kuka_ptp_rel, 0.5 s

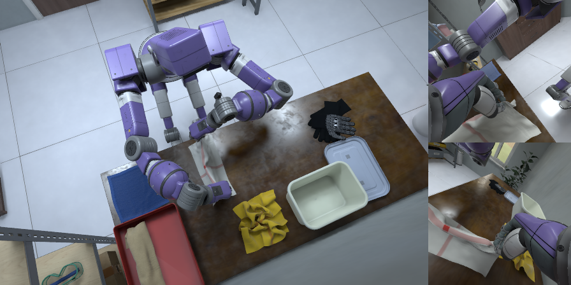R joints 118 8 -51 49 89 -90 -52, 635 12 127, 0 1 -100, 0 100 1, 0, tips 16 44 121, 23 53 124, 6 55 124, -10 43 56. L joints 110 39 -56 126 97 -80 -5, 384 16 128, 0 2 -100, 0 100 2, 0, tips 16 -42 122, 23 -55 125, 6 -54 124, -10 -43 56. Torso joints 265. Base. Camera 817 -68 1200, -33 11 -94, 33 95 0

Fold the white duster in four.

R: PTP_REL {A1 3.63, A2 -4.79, A3 1.96, A4 -6.14, A5 1.03, A6 0.53, A7 -0.10}
L: PTP_REL {A1 5.21, A2 2.78, A3 2.37, A4 -1.28, A5 6.88, A6 -5.26, A7 -0.91}
SET_torso({t1 0.9})
